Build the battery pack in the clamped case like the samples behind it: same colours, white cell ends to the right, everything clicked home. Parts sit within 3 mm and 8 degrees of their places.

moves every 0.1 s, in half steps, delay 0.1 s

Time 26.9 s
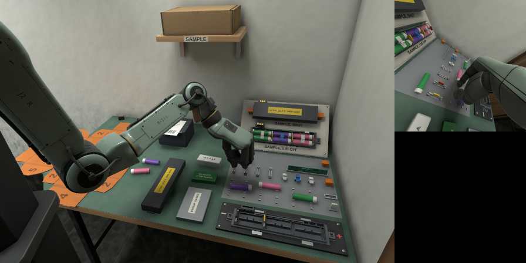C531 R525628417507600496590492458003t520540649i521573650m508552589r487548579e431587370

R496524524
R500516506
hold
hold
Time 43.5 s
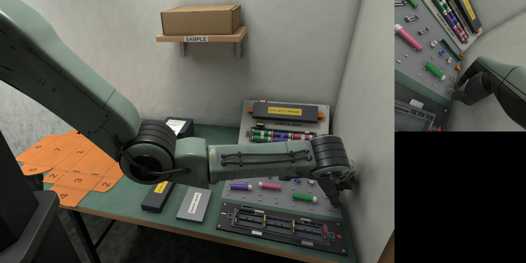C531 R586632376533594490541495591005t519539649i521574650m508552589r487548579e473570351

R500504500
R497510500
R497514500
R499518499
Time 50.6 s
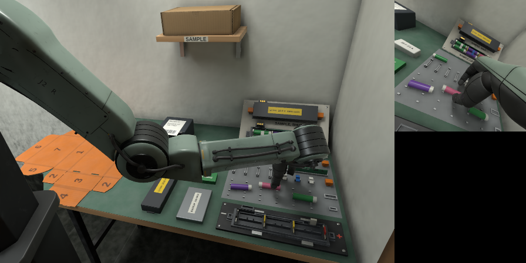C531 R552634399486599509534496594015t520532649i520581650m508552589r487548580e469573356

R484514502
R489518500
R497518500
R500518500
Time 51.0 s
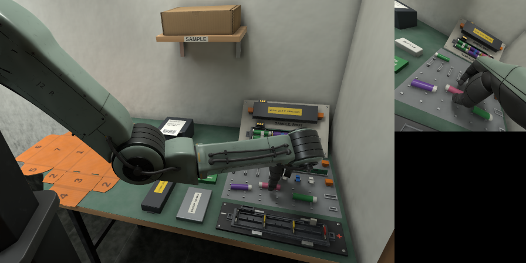C531 R550637399486599509534496594015t520532649i520581650m508552589r487548580e467574356

R500516500
R500510500
hold
hold
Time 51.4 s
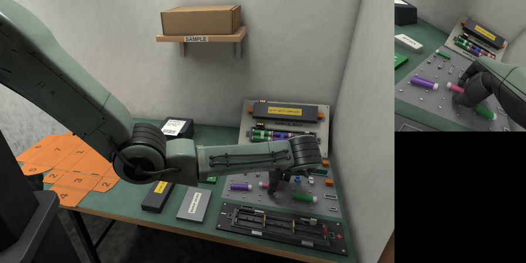C531 R550640399485599509534496594015t520532649i520581650m508552589r487548580e468574356

Rt500502500i500499500
Rt500505500i501496500
hold
Rt500505500i501495500
Rt500505500i500496500
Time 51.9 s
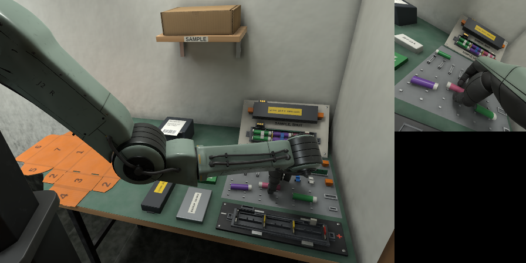C531 R550640399486599509534496594009t520536649i521577650m508552589r487548580e468574356

Rt500505500i500496500
Rt500505500i500495500
Rt500501500i500499500
Rt500505498i500495498m500500499r500500499
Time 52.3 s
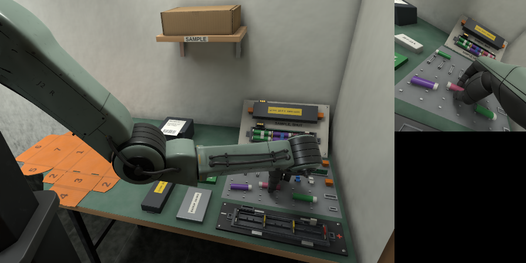C531 R550640399486599509534496594004t520540649i521573650m508552589r487548579e468574356

Rt500510497i501491497m500500497r500500497
Rt501513496i502488496m500500496r500500496
R500490500m500500496
R500480500t501513496m500500496r500500497
R500468500m500500496r500500497
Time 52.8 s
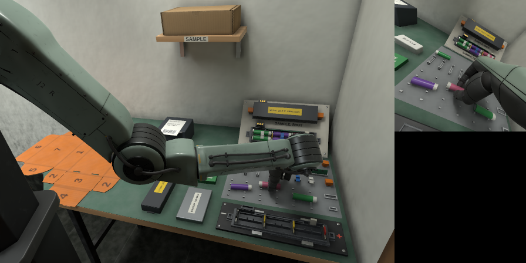C531 R550638399486599509534496594002t520541649i521573650m508552584r487548575e467574356

R500460497500506500500m500500496r500500497
R501456487500528503500i502488496m500500496r500501497
R504458476499554504500m500500496r500501497
R506474467499568504500
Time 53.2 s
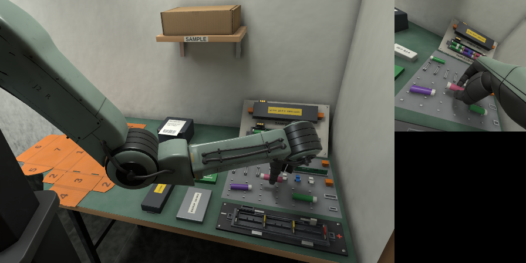C531 R551628396486598512554498584002t519541648i522573650m508553579r487549571e460578354

R508492466499572504500m500501497r500501497
R508500469499572504500
R506500470497570503500
R506500470497568503500t502512496r499502499
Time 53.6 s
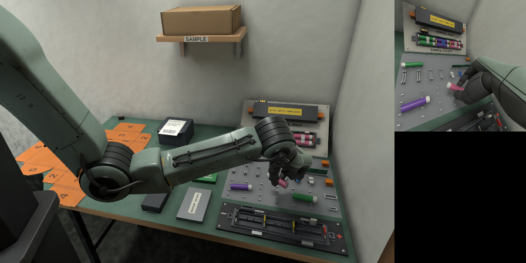C531 R552627389491598517590501543003t519541648i522572650m508554576r487550568e447584354

R506502470497566503500
R506502473497564503500
R506502473496564504500
R508500472496564504500
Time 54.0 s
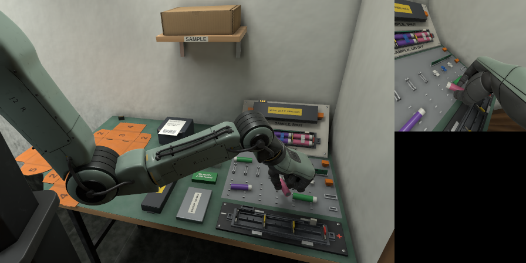C531 R554627383497598519600504494003t520541648i522572650m508554576r486552568e441586355

R508500472497564503500
R506502473497566503500
R506502470500570503500
R508500469503572503500
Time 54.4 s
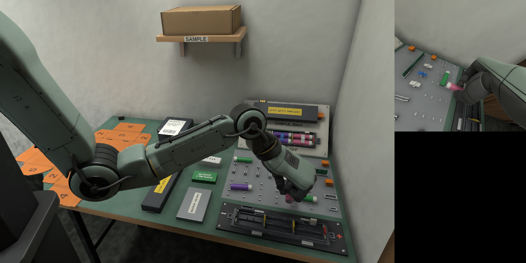C531 R556627376505598519583506445003t520541648i522572650m508554576r486552568e443585358

R509502467503574503500
R509502467502576504500
R508500466503580506500
R508500466504584504500
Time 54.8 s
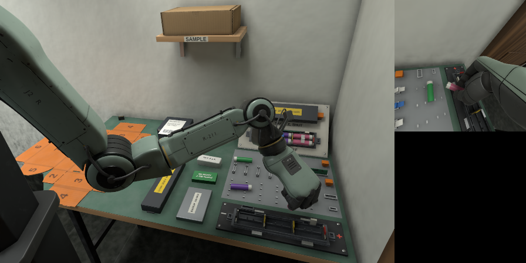C531 R558627368514598517538510408003t520541648i522572650m508554576r486552568e452581362

R508502463503584506500
R509502464503584506500
R508504469502572504500
R505512480502548504500
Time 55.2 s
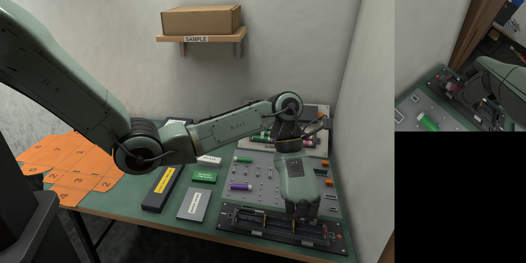C531 R560628360520597509478514403003t520541648i522572650m508554576r486552568e468573365

R501514490500526503500
R498506496
hold
R500498500501500501500
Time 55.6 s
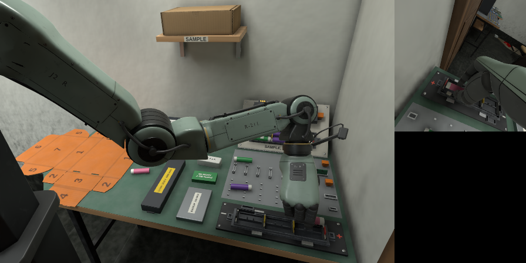C531 R560630359520598507467513407003t520541648i522572650m508554576r486552568e471570365

hold
hold
R501502501500502500500
R501504501500504500500
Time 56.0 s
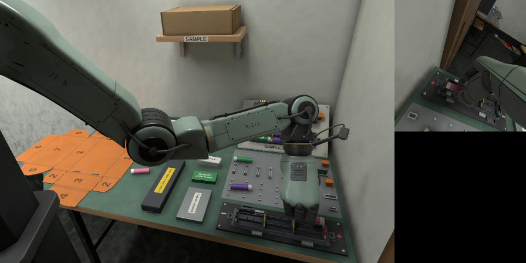C531 R560630359520598507466514407003t520541648i522572650m508554576r486552568e472570365

R501502501500504500500
R501504501500504500500
R499518501
R499530501
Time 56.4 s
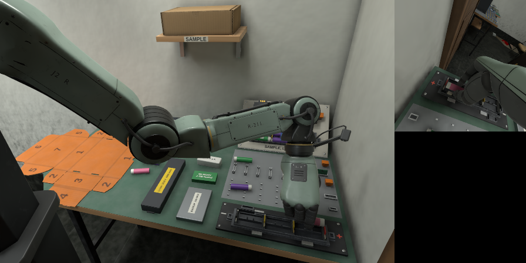C531 R561632359520598507463514408003t520541648i522572650m508554576r486552568e473569365

R497522500
hold
Rt503512497
R499502501
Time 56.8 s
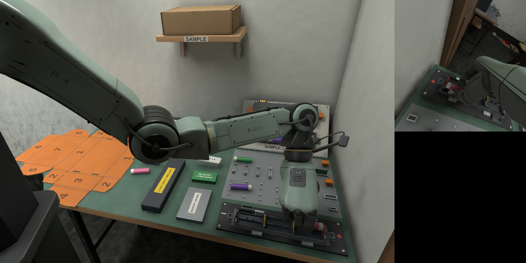C531 R561635359520598507463514408002t520541648i522572650m508554576r486552568e473569365

Rt502509498i501491498
Rt500503499i500497499
Rt499500500i500501500
Rt499499500
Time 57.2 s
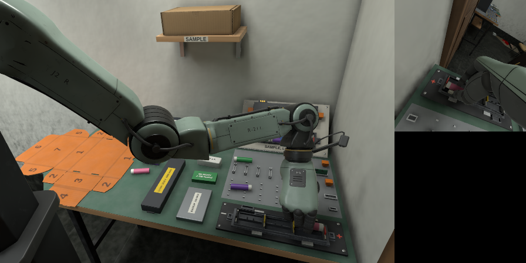C531 R561635359520598507463514408004t520540649i522573650m508554576r486552568e473569365

Ri500501500
Rt500498500
Rt500496500i499503500
Rt500493500i499507500m500500502r500498503
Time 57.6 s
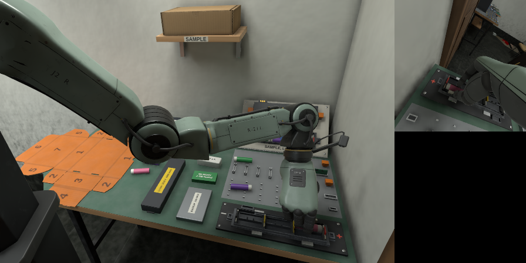C531 R561635359520598507463514408006t520539649i522575650m508554576r486552568e473569365

Rt500494500i498508500m500497505r501497507
Ri498507500m500499508r501497508
R500496500t500498500i499501500m500500505r500499507
R500480500i500498500m500500503r500499505
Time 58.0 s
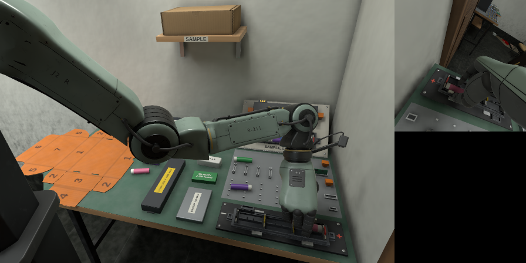C531 R561635359520598507463514408015t520533649i520583650m508552583r487549576e473569365

R497468500500498500500m500500503
R480472512500482500500r500500502
R462482522500466497500m500500503
R452486526498460496500m500500503
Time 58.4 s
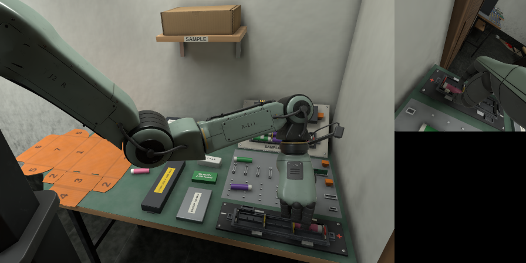C531 R556629362520598510476514404015t520532649i520581650m508552586r486548579e465574365

R443492531498452496500
R436498535498444496500m500501502
R433500538498442496500m500501502
R427502541497436494500
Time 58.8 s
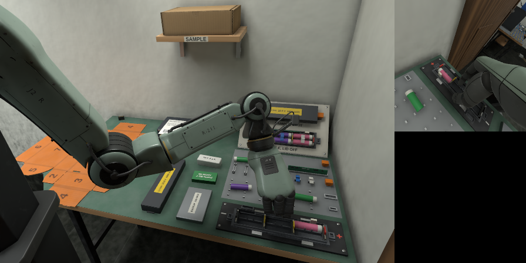C531 R543628370517597516516513402015t520532649i520581650m508552589r486549580e444585362

R420502546497432494500
R415500549498428496500
R412502551498422496500
R409502554500418494500
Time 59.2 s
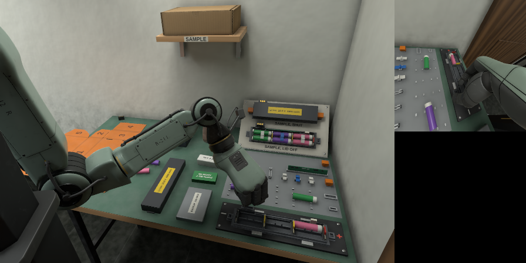C531 R524628381510597521566509426015t520532649i520581650m508552590r486549580e418590353

R404502557500416494500
R404502557500414494500
R408502556503418494500
R415500551506424497500
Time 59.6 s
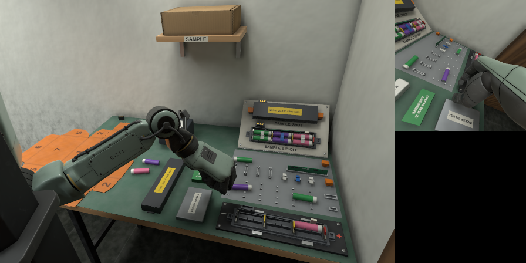C531 R502628393500597523598505480015t520532649i520581650m508552590r486549580e397589343

R418500548507426498500
R420502548507428498500
R419502550507428501500
R418502551507426501500
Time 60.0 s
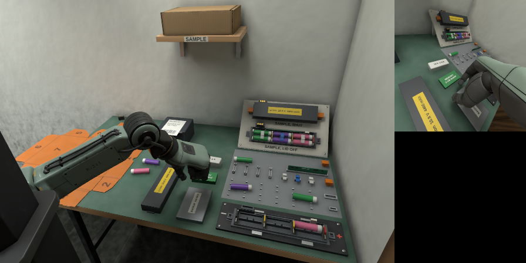C531 R483628404488597523593504535015t520532649i520581650m508552590r486549580e388586338

R419502553507426501500
R411502556509420503500
R404500560509414503500
R401500563509412503500
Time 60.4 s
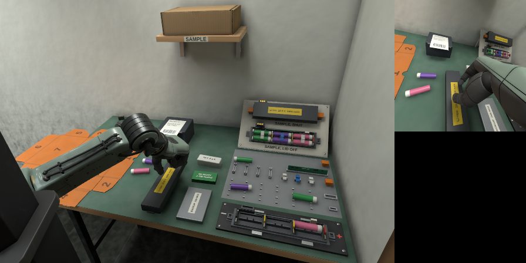C531 R463628416476596515556501583015t520532649i520581650m508552590r486549580e389587338

R404504563509414503500
R422518550506430503500
R448534534506454503500
R475530518503476503500
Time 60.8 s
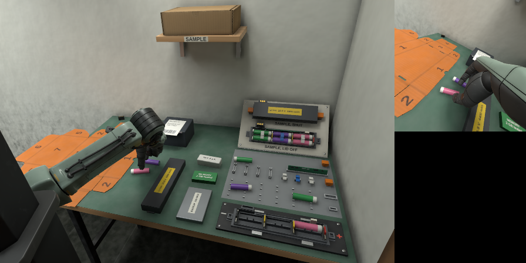C531 R446632426471596505507497600015t520532649i520581650m508552590r486549580e398589339

R493516504
R500506500501500501500
hold
hold
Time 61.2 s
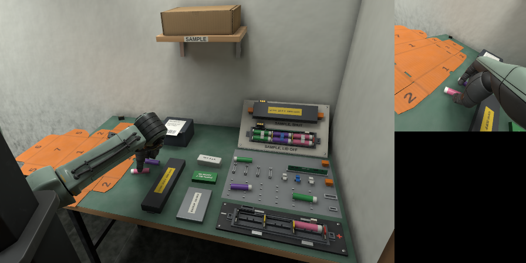C531 R444634427470595504504497600015t520532649i520581650m508552590r486549580e399589340

hold
R493506499
R487512496
R490516496
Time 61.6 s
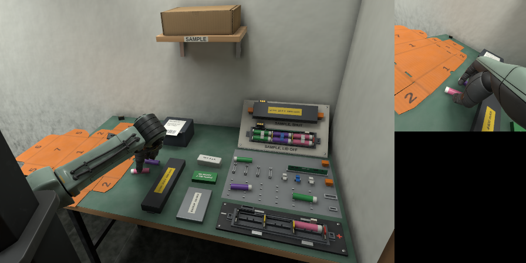C531 R443636426470595504504497600015t520532649i520581650m508552590r486549580e398588339

R497518497
R500520500
R500518500
R500510500
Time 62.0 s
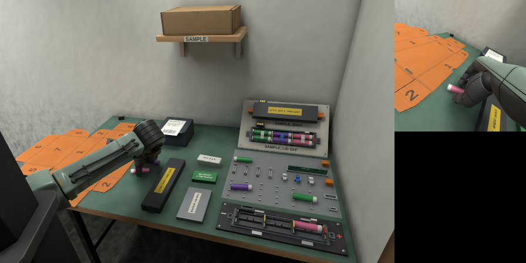C531 R443640426470595504504497600015t520532649i520581650m508552590r486549580e397588338

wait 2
Rt499501500i500499500
Rt499504500i500496500
hold
Rt499505500i500496500
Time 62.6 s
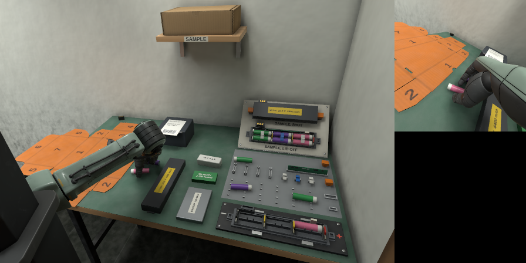C531 R443640426470595504504497600013t520533649i520579650m508552590r486549580e398588338

Rt499506500i500496500
Ri500496500
Rt499507499i500495500
Rt499508499i500495500
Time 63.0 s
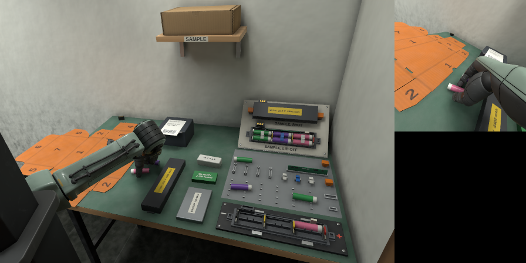C531 R443640426470595504504497600009t520535650i521574650m508552590r486549580e398588338

Rt499508499i500495500
Rt499503499i500499500
Rt500507498i501495498m500500499r500500499
Rt501512496i502490496m500499496r500500496
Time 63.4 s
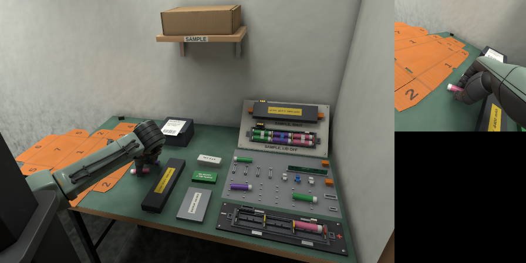C531 R443640426470595504504497600005t520538649i521571651m508552590r486549580e398588338

Rt501515496i502488496
R500494500m500500496r500500496
R500482500m500500496r500500497
R499468501t500509497i501491497m500500496r500500497
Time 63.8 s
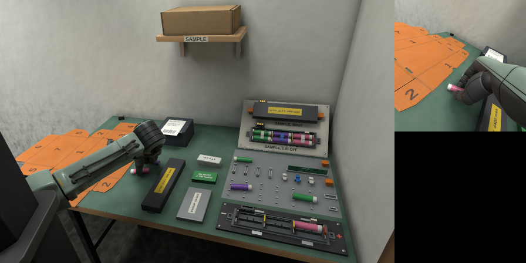C531 R443639426470595504504497600002t520540649i521571650m508552585r486549575e397588338

R503458497500504500500t500505498i501494498m500500496r500501497
R526454481500522503500m500500496r500501497
R553458465497544506500t501507498r500501497
R580474449494568506500t501509498i501493498m500501497
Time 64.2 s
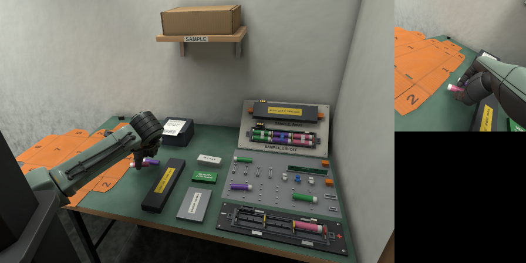C531 R447630423469595508516497599004t519539648i522571650m508552580r486550571e394588338

R599492434494584506500t501510498i501492498r500501498
R606500430494590506500t501511497i501490497m500501498r500501498
R605500431493592504500t502512497i502488496m500501498r500501498
R600502433490588504500i502487496r500501499
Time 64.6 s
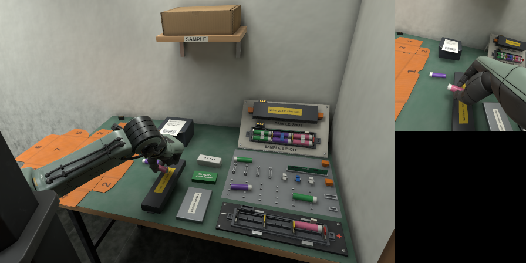C531 R469627410474594523572503569003t520540649i521571650m508553577r486551568e386586340

R595502436493582504500
R592500441494578503500t501512497
R586500444492576503500t501513496
R586498444493576504500
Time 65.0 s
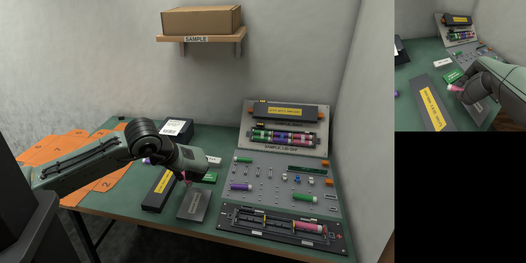C531 R490627396486594532599509514003t520539649i521570650m508554576r486552568e389587343

R588500443496576504500
R591500443500580503500
R592500441503582503500
R595500439503584503500
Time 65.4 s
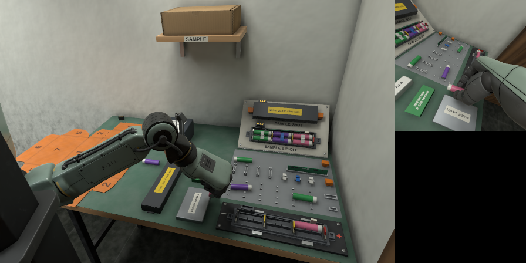C531 R510627384502593535589514457003t520540649i521571650m508554576r486552568e402590347

R598500438504586504500
R601498438504586504500
R599498440504584504500
R592498444504580504500
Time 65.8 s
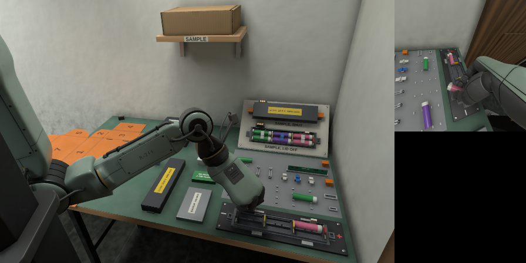C531 R532627370522592532544520413003t520540649i521571650m508554576r486552568e425589354

R588498446504578504500
R581498450503572506500
R575498453503566506500
R561504465503552503500
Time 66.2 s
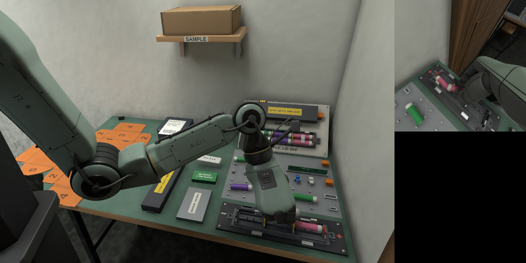C531 R552627358533592520489525404003t520540649i521571650m508554576r486552568e452582359

R539512477501534501500
R517512488500518500500
R504504496
R500500500t502510497i502489496
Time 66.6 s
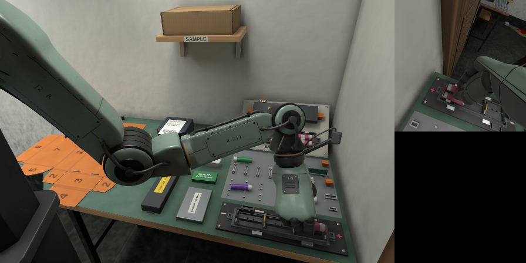C531 R559629353536592513467526409003t520540649i521571650m508554576r486552568e461578360

R500500500500500500500t502506499i501493498
Rt502505499i501494498m500500501
R500502500r500499501
R500504500500502500500i501495498m500499502r500499502
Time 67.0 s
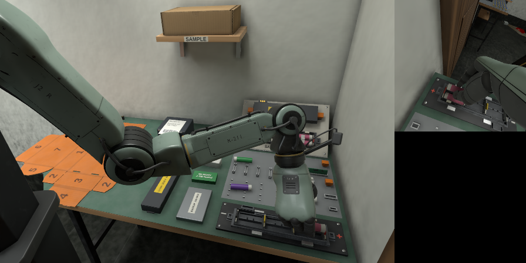C531 R560630353536592513467526409004t521539649i521571650m508554577r486552568e461578360

R500504500501504501500t500506498
R500504500501506501500
R500510500
R500522500
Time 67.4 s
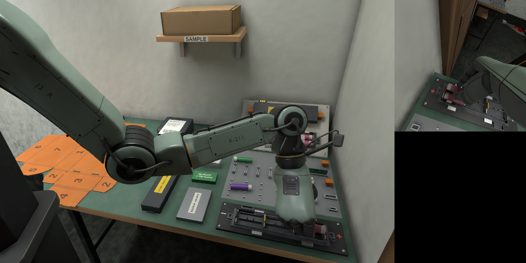C531 R560631353536592512464526411004t521539649i522571650m508553578r486551570e462577360

R500520500
hold
hold
Rt500504499i500496499
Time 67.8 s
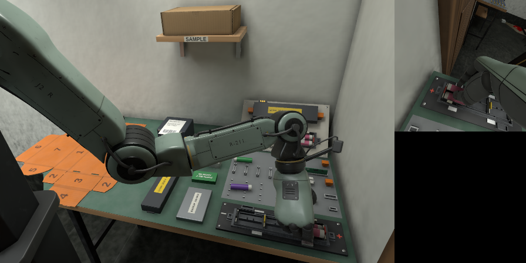C531 R560634353536592512463526411004t520539649i522571650m508553578r486551570e462577360

Rt500501500i500499500
Rt500499500i500501500
hold
Rt500499500i500501500
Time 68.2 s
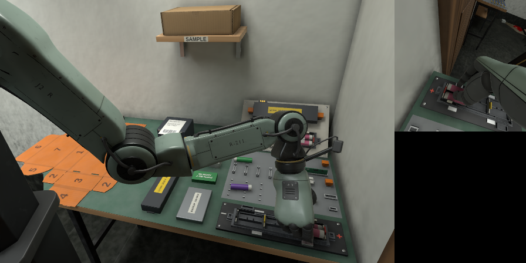C531 R560634353536592512464526411005t520538649i522572650m508553578r486551570e462577360

Rt500497500i500504500m500500502r500499503
Rt500494500i499508500m500498505r500499506
Rm500497505r500499507
Rm500500507r500499506
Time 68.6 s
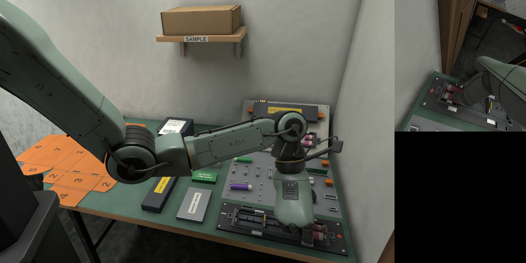C531 R560634353536592512464526411012t520533649i521579650m508551583r486549575e462577360

Rt499499500r500499504
R500496500m500502504
R500484500m499500503
R499472504499492501500m499500502r500500501
